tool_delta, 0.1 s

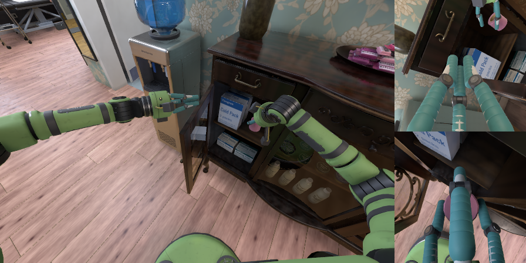R 253 465 475, 4 78 63, 88 -33 35, 54. L -9 329 428, 92 13 36, 25 50 -83, 10. Camera 1302, 0 75 66, 100 0 0

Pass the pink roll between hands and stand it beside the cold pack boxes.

R477490571488494520496 L454497451498499501490
